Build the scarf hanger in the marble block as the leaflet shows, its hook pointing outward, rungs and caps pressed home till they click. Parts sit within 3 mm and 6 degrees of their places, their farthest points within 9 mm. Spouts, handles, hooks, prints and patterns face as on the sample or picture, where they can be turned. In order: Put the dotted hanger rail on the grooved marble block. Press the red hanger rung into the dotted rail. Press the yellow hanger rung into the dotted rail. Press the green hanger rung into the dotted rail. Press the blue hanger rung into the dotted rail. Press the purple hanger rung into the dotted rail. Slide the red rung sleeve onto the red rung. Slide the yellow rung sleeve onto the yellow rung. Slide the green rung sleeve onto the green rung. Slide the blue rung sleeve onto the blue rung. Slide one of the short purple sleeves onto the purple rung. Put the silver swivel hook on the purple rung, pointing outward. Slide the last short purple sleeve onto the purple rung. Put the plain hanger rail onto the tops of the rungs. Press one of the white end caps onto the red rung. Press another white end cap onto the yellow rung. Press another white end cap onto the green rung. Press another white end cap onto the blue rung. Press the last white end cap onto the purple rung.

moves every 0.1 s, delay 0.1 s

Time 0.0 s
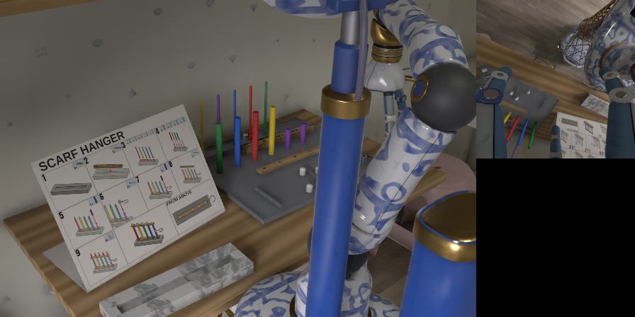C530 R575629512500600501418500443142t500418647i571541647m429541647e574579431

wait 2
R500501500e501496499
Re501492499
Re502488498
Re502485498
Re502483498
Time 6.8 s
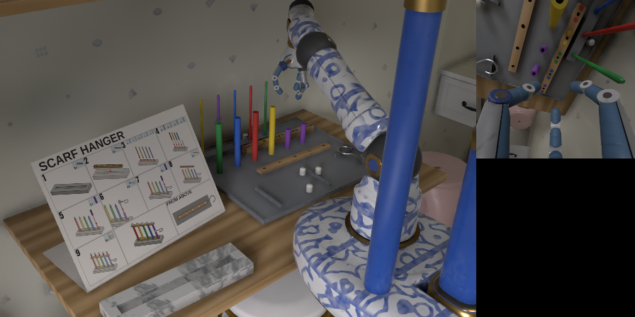C530 R543666649495600508449491586054t500465647i530517647m470517647e547607563

R499501501
hold
hold
R500499500500501500500
hold
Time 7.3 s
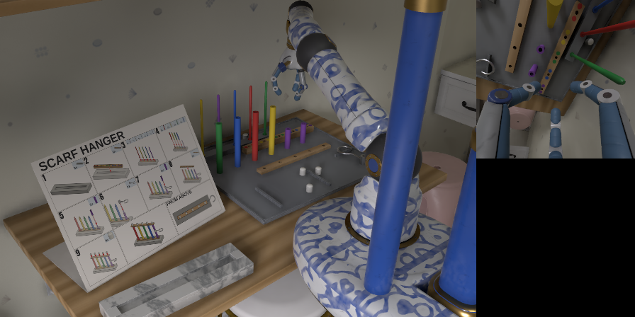C530 R543666649494600508450490586054t500465647i530517647m470517647e547607563

R501499500500500500500
hold
R500500500
hold
hold
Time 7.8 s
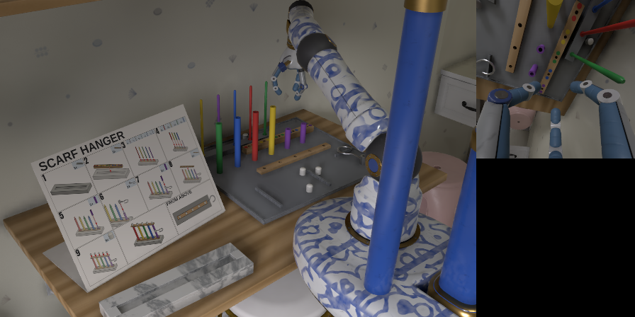C530 R543666649494600508450490586054t500465647i530517647m470517647e547607563

Re508493500
Re513489501
R500499499e514488501
Re513491501
Re514492502
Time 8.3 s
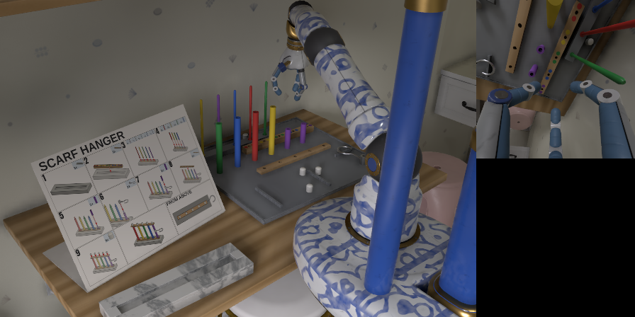C530 R543666649494599508450490586054t500465647i530517647m470517647e553603563

R500500500e515494503
R500500500e515495504
Re514497503
R499500499e515497504
Re513498503
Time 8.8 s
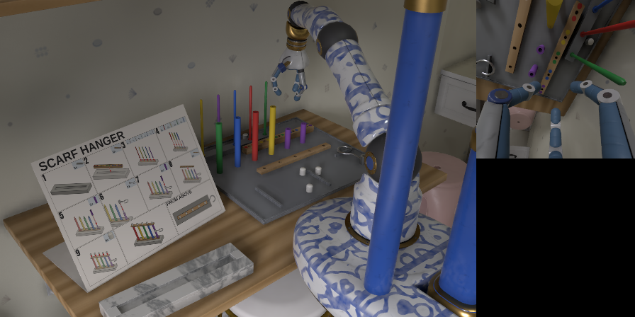C530 R543666649494599508450490586054t500465647i530517647m470517647e561600564

R500499500
hold
hold
hold
R500504500
R501509501
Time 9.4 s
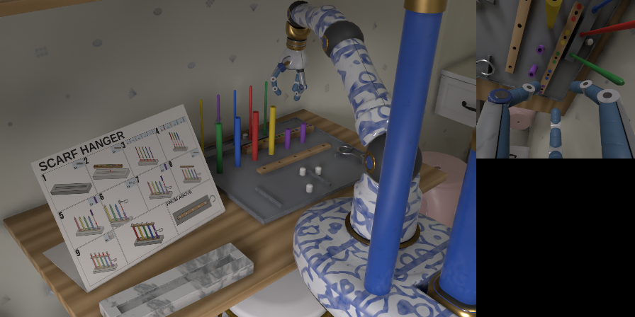C530 R543666649494599509450490586054t500465647i530517647m470517647e562600564

R502517502
R502523503
R501527502501500500500
R500529500
R499529499
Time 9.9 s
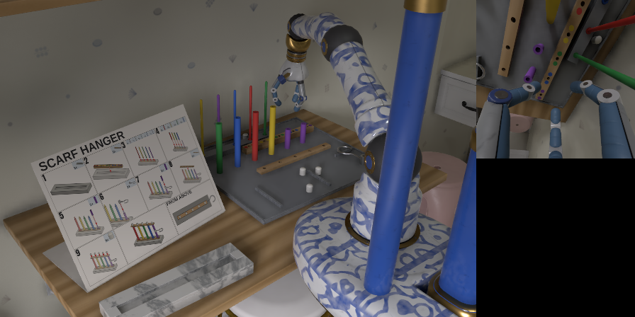C530 R543679650494599509450489586054t500465647i530517647m470517647e562603566

R498529499
R498529499
R498527499
R498519500
R499512500
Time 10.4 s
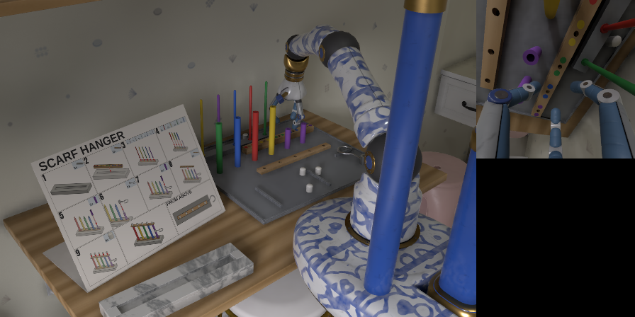C530 R542693650494599509450489586054t500465647i530517647m470517647e561608568

R499505500
hold
hold
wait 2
R500502500500499500500
R500505500500498500500
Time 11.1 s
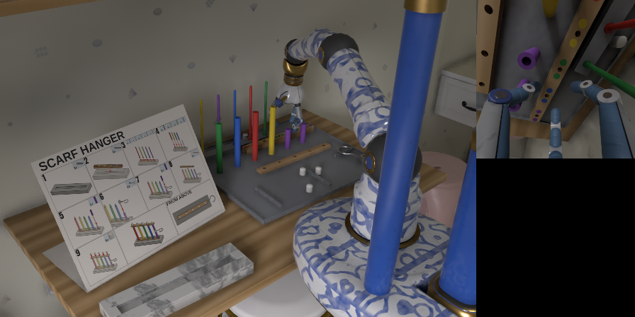C530 R542694650494599509450489586054t500465647i530517647m470517647e561609568

R499509500500497500500
R499512499t500503500i498499500m502499500
R499513499500498500500t500506498i494496498m506496498
R499511500t500502500i498499500m502499500
R500508500t500506499i493496498m507496498
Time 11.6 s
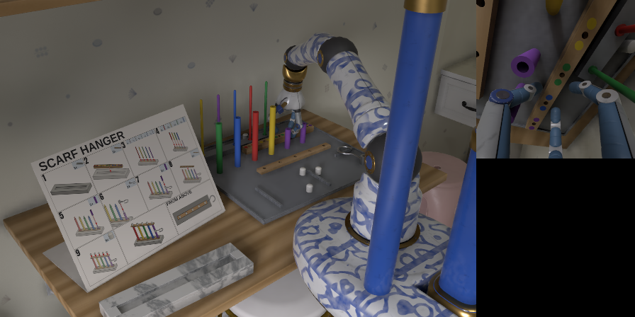C530 R541700650494599509446489584045t500469646i526515646m473515646e561612569

R500505500t500499501i501501501m499501501
hold
hold
Rt500503500i498499500m502499500
Rt500509500i492495500m508495500
Rt500503499i497498499m503498499
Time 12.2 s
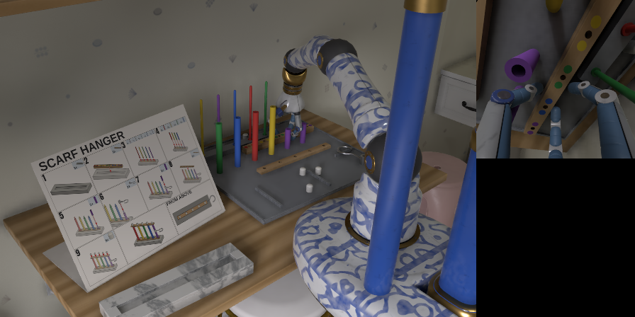C530 R541701650494599509446489584044t500470647i526515647m474515647e561612569

Rt500508497i489494496m511494496
Rt500513494i484490491m517490491
Rt500518493i480488489m521487489
Rt500517493i486490492m515489492
Rt500519492i491490496m508489496
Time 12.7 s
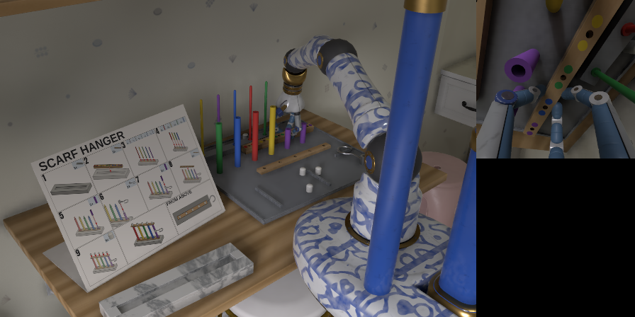C530 R541701650494599509446489584020t500475646i510510641m490510641e561612569

Rt500520491i496490497m503489497
Ri497489497m501488497
Rt500519492i498488496
hold
R500497500t500518492i499487496m501487496
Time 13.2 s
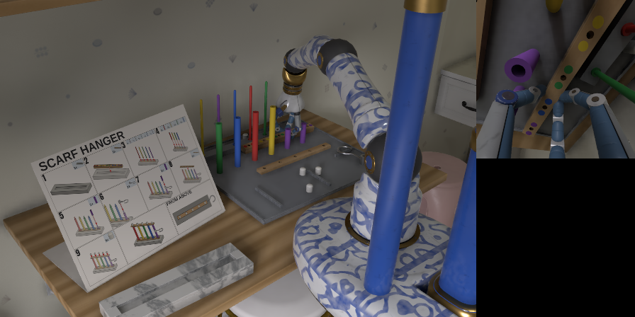C530 R541701650494599509447489584018t500475646i509510642m491510642e561612569

R500492500m500487497
R501484500500502500500t500519491i500487497m499487497
R503475499500503500500
R504465499500503500500
R505459499t500520491i501486497m498487498
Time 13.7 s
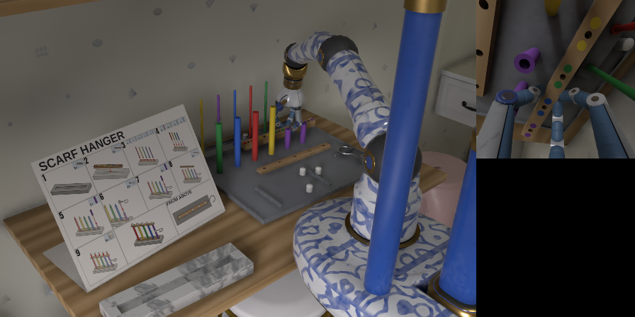C530 R542693650494599509449489585018t500475646i509509642m491509642e561607567

R504455500
R502454500i502486497m496486498
R501454500
R500454499499501500500
R499455494499501501500
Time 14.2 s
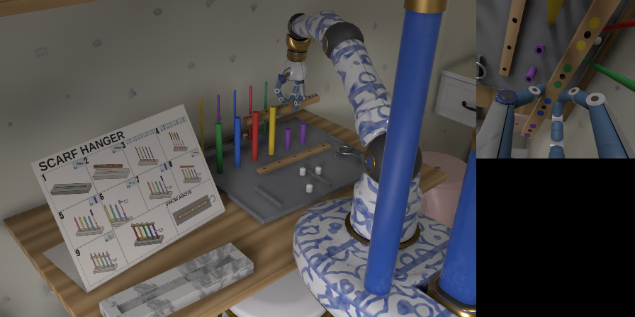C530 R544670650494599509450489586018t500474646i510508642m491509642e563600564

R497459486498501502500
R493468472497500502500
R488479460496500502500
R484489451496500502500t500521490m495487499
R481497448497499501500
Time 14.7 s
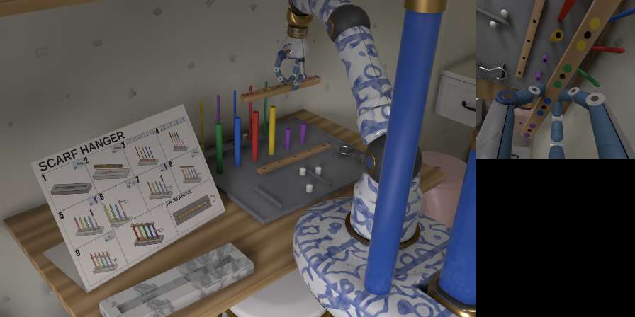C530 R540653636491599506451491587018t500474646i510508642m491509642e563582552

R480503447497499501500
R480506447497499500500
R481507447497499499500
R480509447
R479510448498499499500
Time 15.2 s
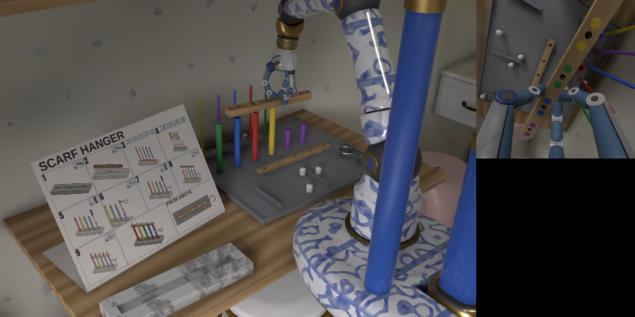C530 R529656609491600502450494586018t500474646i510508642m490509643e562567534

R480510449498498499500
R480510449
R480510449498499499500
R479510448497499499500
R479510449
